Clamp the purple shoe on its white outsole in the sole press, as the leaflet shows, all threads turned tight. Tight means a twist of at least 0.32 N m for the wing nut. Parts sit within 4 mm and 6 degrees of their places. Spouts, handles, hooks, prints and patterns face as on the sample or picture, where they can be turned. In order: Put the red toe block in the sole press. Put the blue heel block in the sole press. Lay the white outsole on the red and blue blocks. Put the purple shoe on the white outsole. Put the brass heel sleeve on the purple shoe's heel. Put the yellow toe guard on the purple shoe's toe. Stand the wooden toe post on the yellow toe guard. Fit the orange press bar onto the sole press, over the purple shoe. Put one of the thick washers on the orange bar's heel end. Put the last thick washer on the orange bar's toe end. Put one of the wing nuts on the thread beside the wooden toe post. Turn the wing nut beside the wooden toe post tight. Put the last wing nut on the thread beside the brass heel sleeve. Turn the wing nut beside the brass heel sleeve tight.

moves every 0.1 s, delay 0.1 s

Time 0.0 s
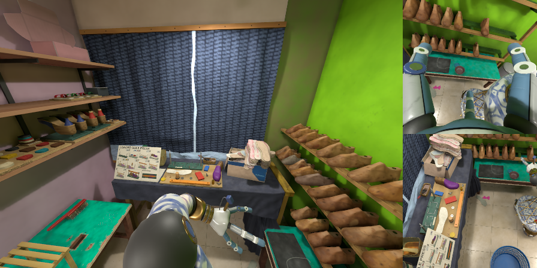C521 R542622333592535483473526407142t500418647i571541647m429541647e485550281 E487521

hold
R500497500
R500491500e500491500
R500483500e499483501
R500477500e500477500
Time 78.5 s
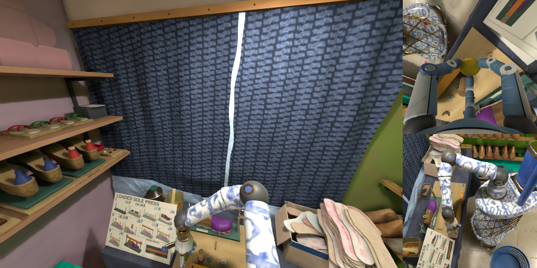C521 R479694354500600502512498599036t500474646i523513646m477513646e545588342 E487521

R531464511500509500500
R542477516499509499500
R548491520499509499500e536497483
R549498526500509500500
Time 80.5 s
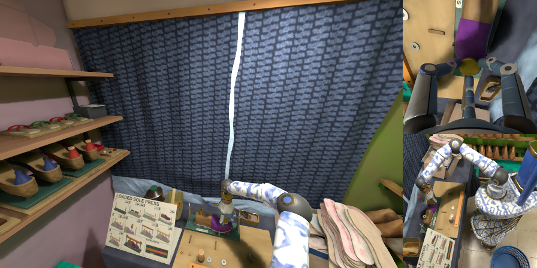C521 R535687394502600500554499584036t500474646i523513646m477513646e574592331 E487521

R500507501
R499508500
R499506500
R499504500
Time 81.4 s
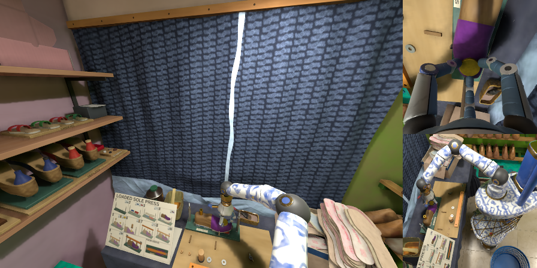C521 R534691394502600501554498584037t500474646i523513646m477513646e574593332 E487521

Rt500499500i501501500m499500500
Rt500498500i501501500m499501500
Rt500497500i502501500m498501500
Rt500497500i503501500m497501500
hold
Rt500498500
Ri501501500m499501500
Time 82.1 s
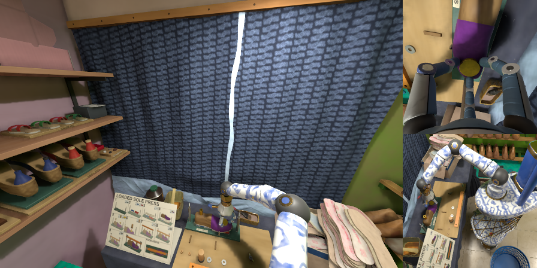C521 R534691394502600501555498584045t500470647i526515646m473515646e573594332 E487521

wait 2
R500488500t500497500i503502500m498502500
R500474500t500492500i507504500m493504500
R500462500502500502500t500490500i509505500m491505500
R500456499503501503500m493504500
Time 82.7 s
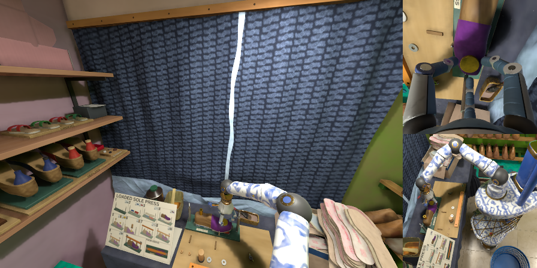C521 R534686394502600501555498584052t500466647i529517646m471517647e574591331 E487521

R497454495504502505500
R491459490504503505500
R481474480504503506500
R472488470504502506500
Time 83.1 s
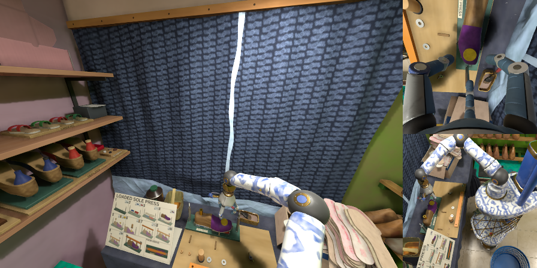C521 R532668392496600507557496582067t500458647i536521646m464521647e576580323 E487521

R466496462505503507500
R464499460505503507500e503482480
R463500460505503508500
R463501460504503508500
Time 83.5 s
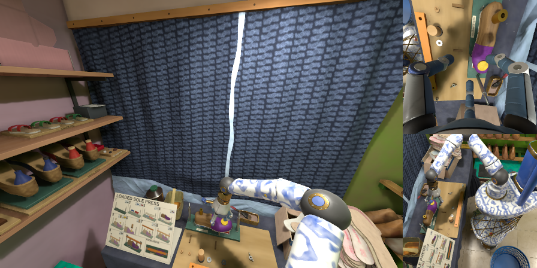C521 R519665378488598515561495579067t500458647i536521646m464521647e578571314 E487521

R464502460504503508500
R468506465505503508500
R476520474505503507500
R486535485504502507500e478494513
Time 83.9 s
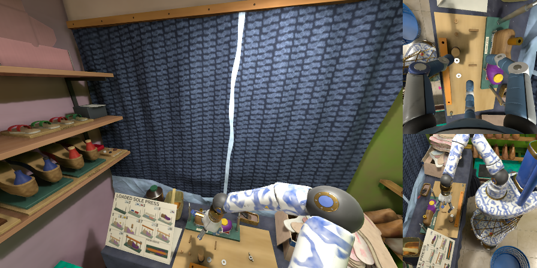C521 R504666362478595524565496576067t500458647i536521646m464521647e572562308 E487521

R494543492503502507500e490512524
R499543494502501506500e517536529
R500537496503501506500e533550525
R501528500504502505500e534548516
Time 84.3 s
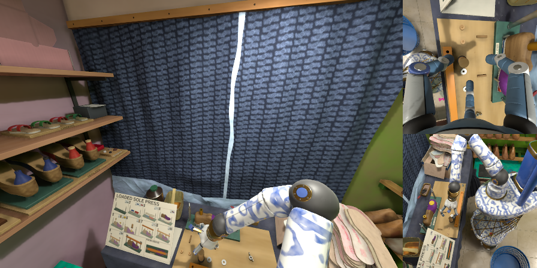C521 R500682358470591529567498575068t500458647i536521646m464521647e570567316 E487521

R500514501e520529507
hold
R500500500500500500500
R500499500
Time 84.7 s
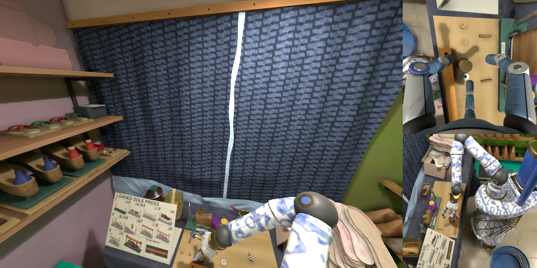C521 R500690358466588533568499573068t500458647i536521646m464521647e579580321 E487521

hold
R500501500t500503500i498499500m502499500
R500507500t500508500i493496500m507496500
R500514501t500512500i490494500m510494500
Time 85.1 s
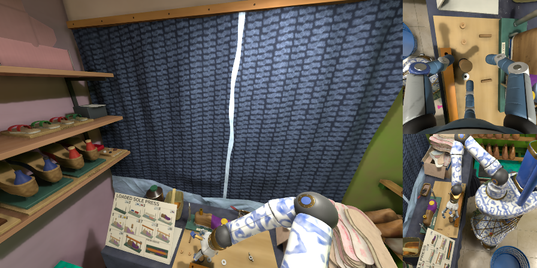C521 R500690358466588533568499573066t500460647i536520646m465520647e579580321 E487521

R500519501t500512500i490494500m510494500
R500520500t500512500i490494500m510494500
R500517499t500512500i490494500m511494500
R500513499t500505500i491495500m509495500
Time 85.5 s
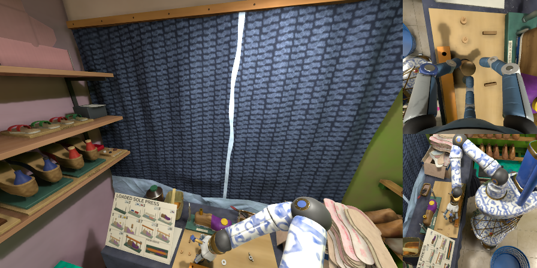C521 R500698358466588533568499573038t500474647i524514647m476514647e581589324 E487521

R500507500t500505500i495498500m505497500
Rt500503499i498499499m502498499
Rt500507497i494497496m505496497
Rt500508496i491495495m508495496
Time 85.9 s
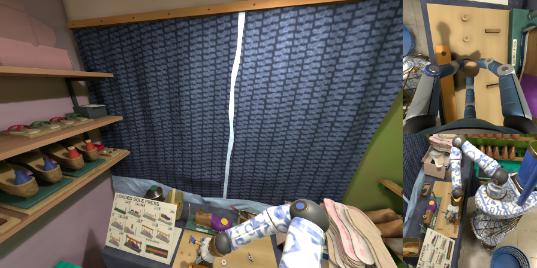C521 R500701358466588533568499573029t500478647i520512647m481512647e582593326 E487521

hold
hold
R500491500500503500500i493495497e501494497
R500480501499507500500t500506498m507494497e499484493
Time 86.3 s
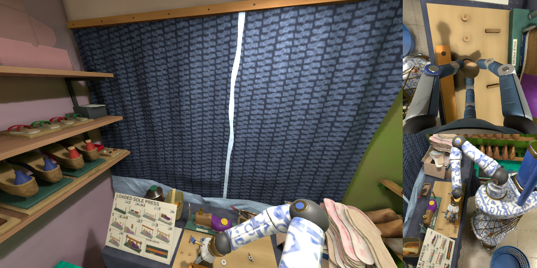C521 R500700358466588533568499573027t500479646i519512646m481512646e582593326 E487521

R503469505498512499500i495495498m506495497e493470489
R509463509498516498500t500505499i496496499m504496498
R517463518498518499500t500506498i496495498m505496497
R524467526499519499500i494495497m506495497e491464478
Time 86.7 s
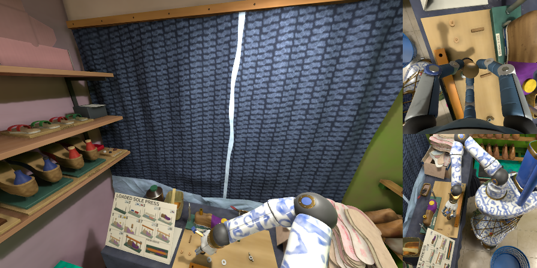C521 R503687361474590536581499559027t500479647i519511646m481511646e579581321 E487521

R531475534500521499500t500508497m507495497e495477483
R535485537500521499500e499489490
R537491539500521500500e501497496
R537494539501520500500t500507497e502502500
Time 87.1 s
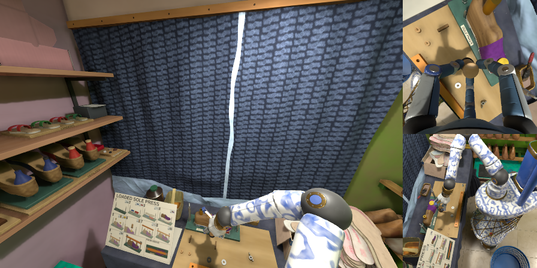C521 R516678376487590541595499531027t500479647i519511646m481511646e577570314 E487521

R534497536502519500500e503505503
R531498533503519500500e502507505
R525500525503517500500e501508506
R518503518503513499500
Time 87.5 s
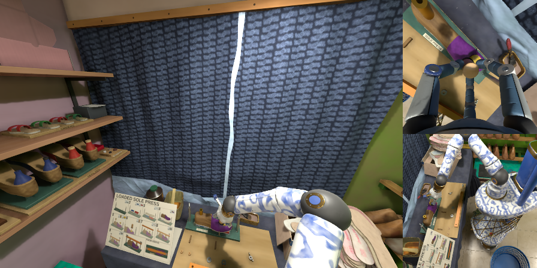C521 R531676390498589546600500504027t500479647i519511646m481511646e578572315 E487521

R509503510502508499500
R503501503
Ri496495498m505495498
Rt500505498i497496499m503496499
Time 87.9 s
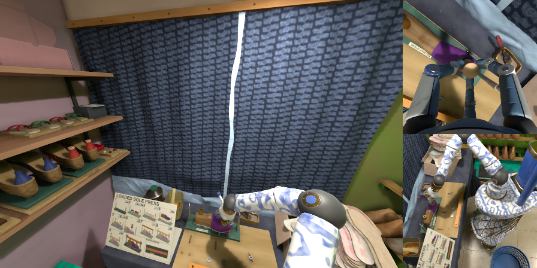C521 R534677394503588548600500494027t500479647i519511646m481511646e578574317 E487521

hold
R500502500495499499500t500506497m504496498
R500505501491499499500
R499507501492500500500
